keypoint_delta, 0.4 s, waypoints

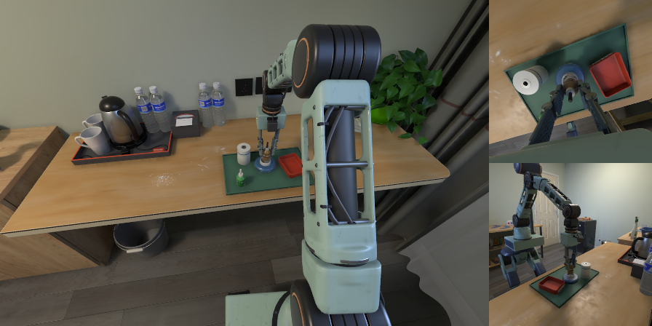R 90 551 604, 0 100 0, 100 0 6, 33. Camera 649, 0 72 69, 100 0 0

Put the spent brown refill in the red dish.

R546470496505500499496500498
